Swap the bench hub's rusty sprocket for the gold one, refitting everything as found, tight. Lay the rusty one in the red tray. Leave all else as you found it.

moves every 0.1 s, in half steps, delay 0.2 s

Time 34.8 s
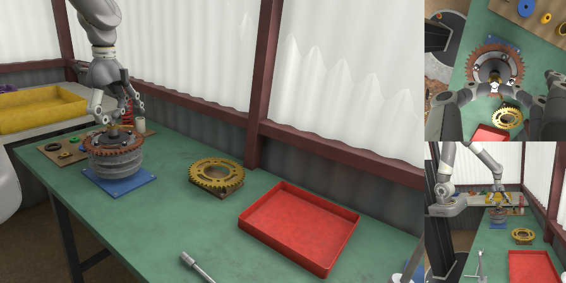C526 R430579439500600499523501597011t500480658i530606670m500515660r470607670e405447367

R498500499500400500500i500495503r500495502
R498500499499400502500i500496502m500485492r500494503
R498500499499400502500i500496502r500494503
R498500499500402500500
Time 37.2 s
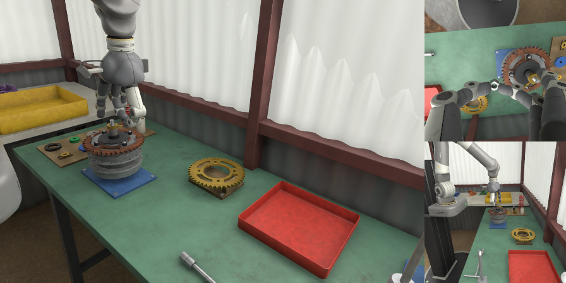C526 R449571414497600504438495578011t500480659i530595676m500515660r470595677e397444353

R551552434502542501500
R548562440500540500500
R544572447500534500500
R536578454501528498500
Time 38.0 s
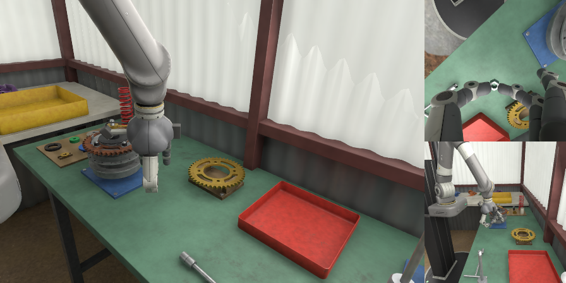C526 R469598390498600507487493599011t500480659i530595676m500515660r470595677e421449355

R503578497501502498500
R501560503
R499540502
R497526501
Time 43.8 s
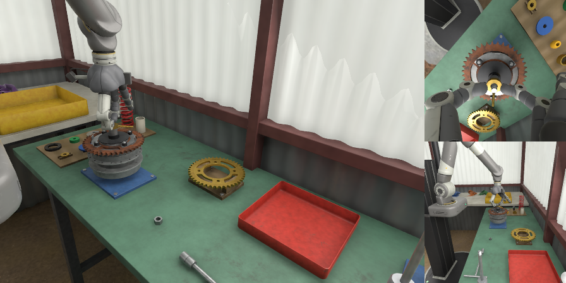C526 R430583439500600500493500600024t500473658i530621660m500520660r470622659e409448368

Ri500492506r500492505
Ri500492505m500486494r500492505
Ri500492505r500492505
Ri500492505r500492505
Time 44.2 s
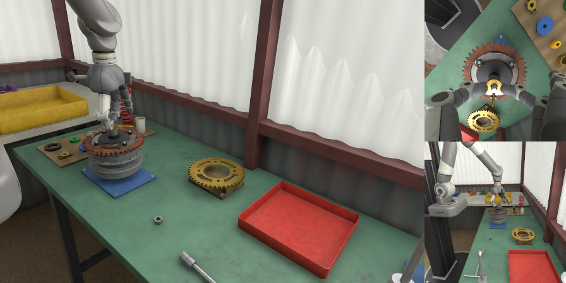C526 R430583439500600500493500600024t500473658i530612667m500520660r470611668e409448368

R500492500i500492505r500492505
R500480500
R501462498
R503448499500506500500
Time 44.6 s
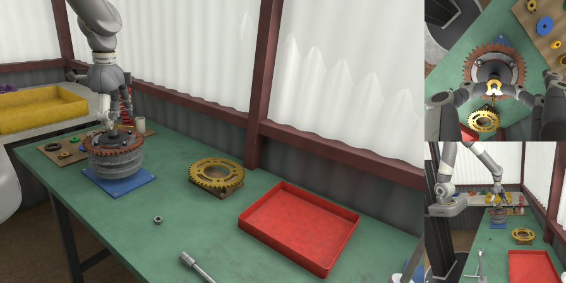C526 R430582439500600500492500600023t500473658i530603673m500520661r470602674e409448368

R506444492500538500500
R514454482503572499500
R529488462503588499500
R544524440503592499500
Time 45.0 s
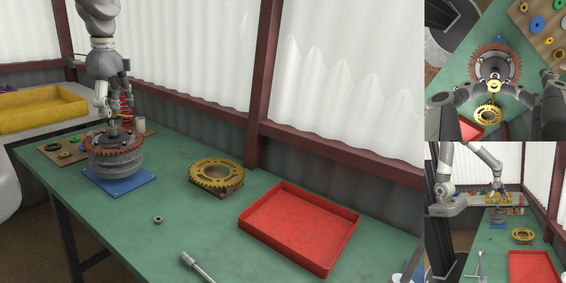C526 R430572438500600500505500600023t500474658i530599675m500520661r470599675e403445362

R554542431503596499500
R556544428501600498500
R556544428502602496500
R556544428502602494500
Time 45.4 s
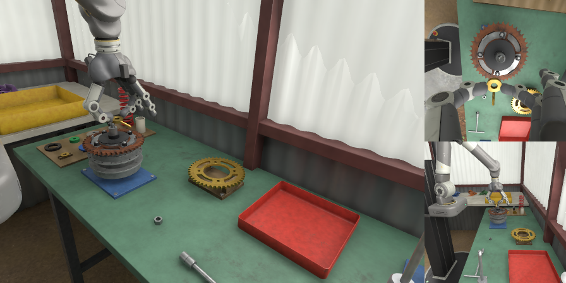C526 R438573428502600502562497579023t500474658i530599675m500520661r470599675e400444358

R554544427500602496500
R552546431500602496500
R546550441498596495500
R537552452498590495500
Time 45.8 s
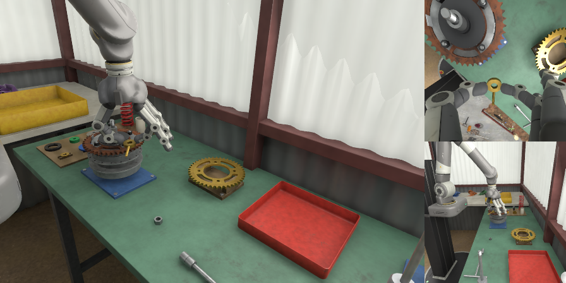C526 R450583412505600501599495511023t500474658i530599675m500520661r470599675e403445358

R526560469497586497500e554518533
R516566483497580497500
R510572491497580497500
R503580497497586497500
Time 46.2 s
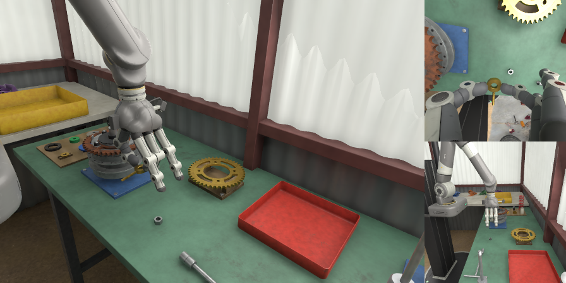C526 R460596399505600495576493435023t500474658i530599675m500520661r470599675e414448363

R503586499497586497500
R500576500496562498500
R500560500498532499500
R500540500501512498500
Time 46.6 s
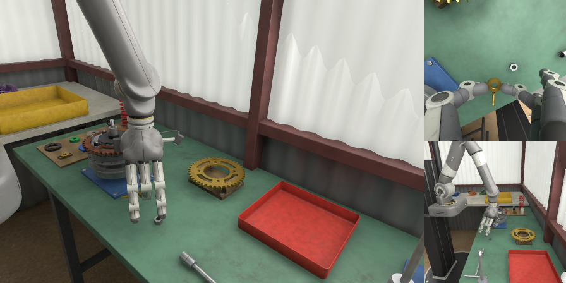C526 R461614398501599490521490403023t500474658i530599675m500520661r470599675e426457378

R500524500
R498510499
hold
R500500500
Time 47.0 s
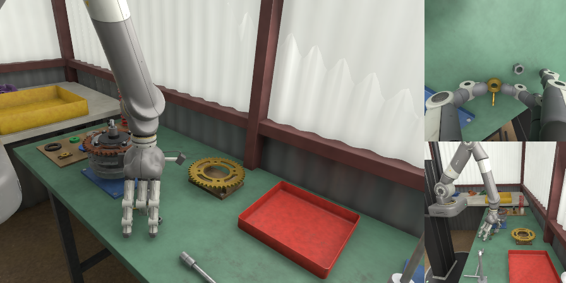C526 R461624398500599489506489401023t500474658i530599675m500520661r470599675e432463386

hold
Rt500506497m500489494
Rt500502499m500496498
Rt500499500m500501500
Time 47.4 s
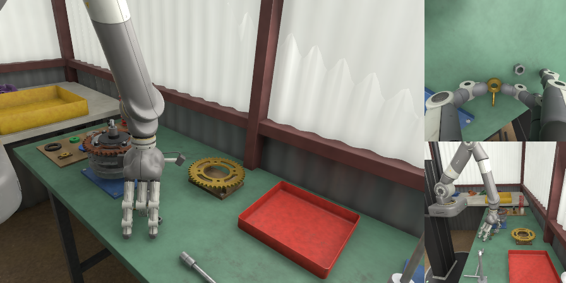C526 R461625398500599489507489401023t500474658i530599675m500520661r470599675e432464386

Rt500498500m500502500
Rt500496500m500504500
Rt500495500i500507496m500507500r500507496
Rt500498500i500514491m500506499r500514491
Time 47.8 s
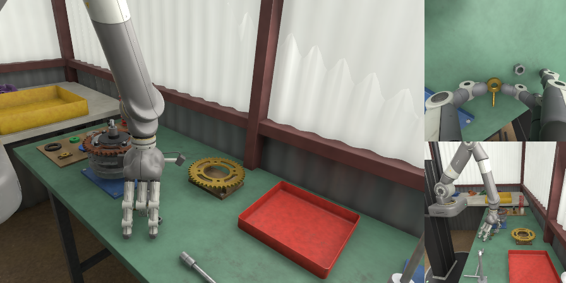C526 R461625398501599489507489401025t500473658i530599675m500521661r470599675e432464386

Ri500515491m500503499r500519487
Ri500514490r500517487
R500496500t500502500i500513490m500499500r500513490
R500478500
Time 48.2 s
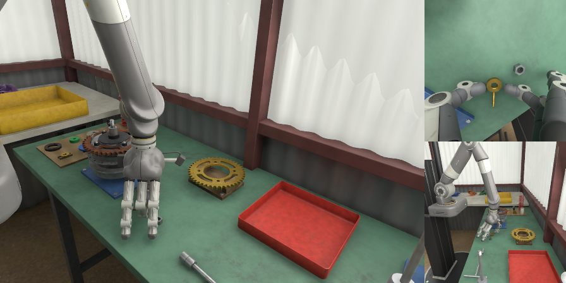C526 R461625398501599489507489401034t500470658i530613667m500527660r470614666e432464386

R500454500i500506495r500504497
R497428503m500499500
R493412506i500502498r500501499e446452443
R488406514500496500500i500501499e441454439
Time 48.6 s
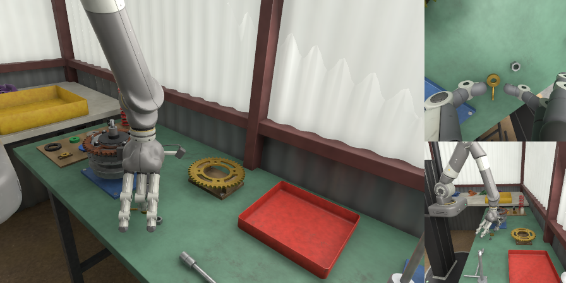C526 R461618398501599489507489401031t500471658i530623658m500526660r470624658e429460383

R484408524502494501500
R475412535502492501500i500502498
R467418543502490501500
R459426552501486503500
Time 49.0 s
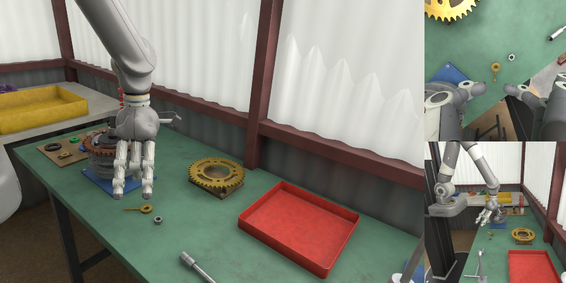C526 R459599401501600490509490401031t500471658i530623659m500526660r470625657e415450370

R454434559503486503500
R452442565506484502500
R449448568506482502500
R448450569504484502500
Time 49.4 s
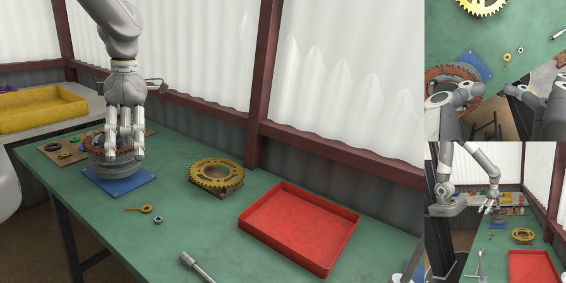C526 R449581414502600493520493402031t500472658i530623659m500526660r470625657e404445362

R446454569503484503500
R446468569505480504500
R449488566507478503500
R466532546506482502500
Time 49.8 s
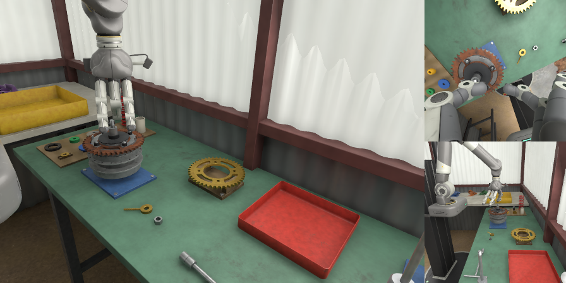C526 R438571427502600496531495405031t500472658i530623659m500526660r470625657e398444360

R482570523505488504500
R495574507503494503500
R500556500
R499538497
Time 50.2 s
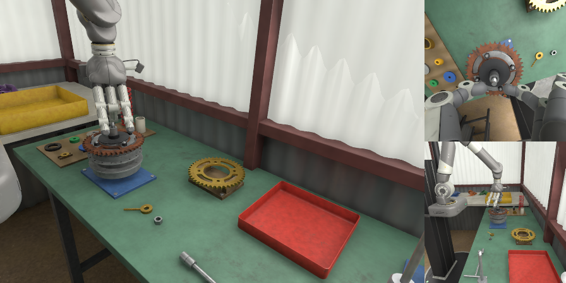C526 R430577438500600499544499410031t500472658i530623659m500526660r470625657e401446367

R501528498
R501514498
hold
hold
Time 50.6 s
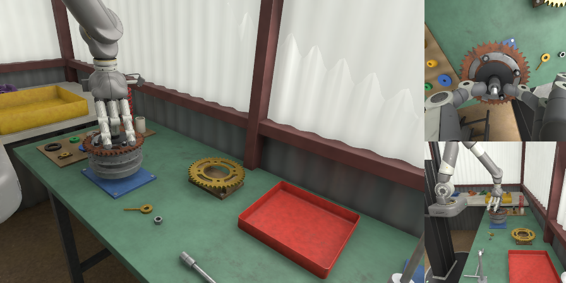C526 R430587438499600500544500410031t500472658i530623659m500526660r470625657e405448373

hold
R502500501t500504500i500502498m500496500
Rt500505500m500495500
Rm500495500
Rt500504500m500495500
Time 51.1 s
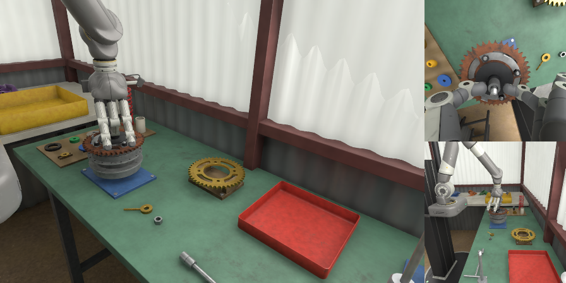C526 R430587438500600500544500410029t500472658i530623659m500525660r470625657e405448373

Rt500498500m500495500
Rt500499500m500499500
Rt500501499i500502498m500497498r500498502
Rt500505497i500498502m500494496r500493506
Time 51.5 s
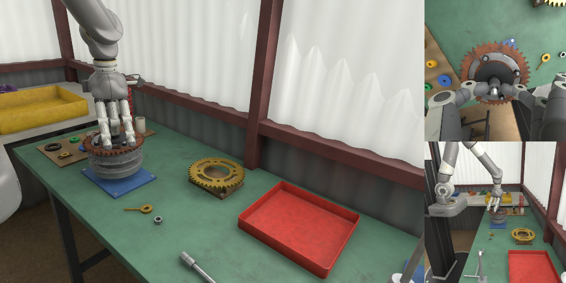C526 R430587438500600500544500410021t500476658i530622659m500520661r470625657e405448373

Rt500506496i500494505m500491495r500493506
Rt500506497i500492507m500492496r500492506
Rt500506498i500492506m500491497r500492506
Ri500493505r500492506
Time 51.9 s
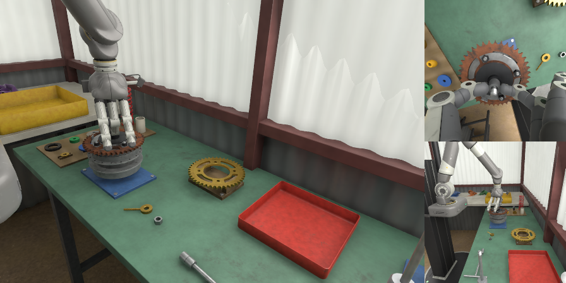C526 R430587438500600500544500410019t500476657i530619662m500518659r470620661e405448373

Ri500494504r500492505
Ri500494504m500491496r500492505
Rr500492505
R500492500i500496502r500492505
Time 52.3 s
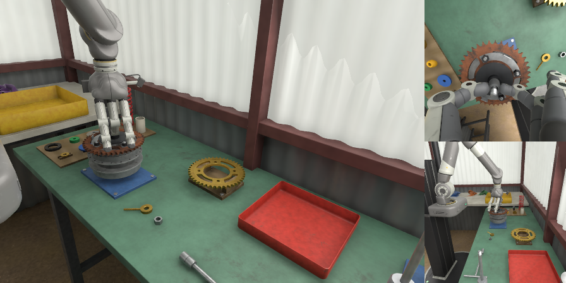C526 R430587438500600500544500410018t500477657i530610669m500518660r470610668e405448373

R500484500r500492504
R500472500
R500460500i500496502r500496502
R500444500i500495502r500496501
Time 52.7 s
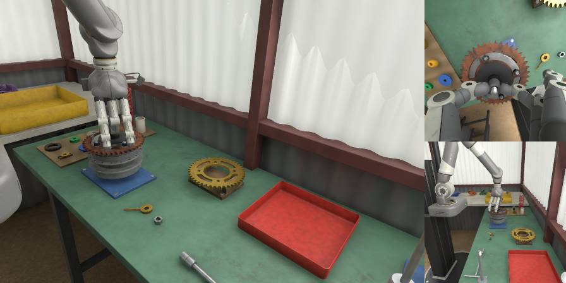C526 R430586438500600500544500410018t500477657i530604672m500518660r470601674e404448372

R503436497500498500500
R516432487498492499500i500496502
R534440475496486498500i500495502m500491495
R553484461496486498500
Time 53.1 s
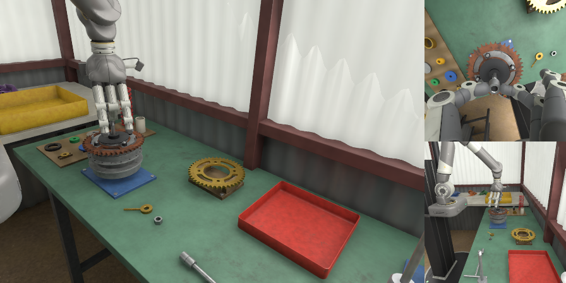C526 R430576438500600500544500410018t500477657i530600674m500518660r470595676e400446365

R563532452498486499500
R566556449498488499500
R566558449496490498500
R566558449497490497500
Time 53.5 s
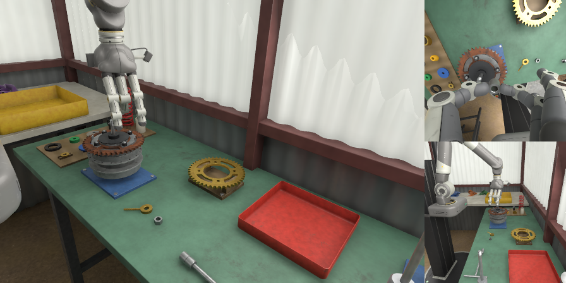C526 R439569431501600499553498415018t500477657i530595676m500518660r470594676e399445361

R566558449499488497500
R564558449499488497500
R564558450499490497500
R564558450497490497500
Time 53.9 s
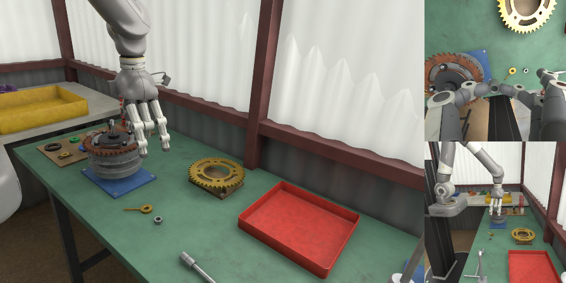C526 R456583419502600497561497421018t500477657i530594676m500518660r470594676e408447365

R564558450497490497500
R563560452499490497500
R557566456499488497500
R544576466499488497500
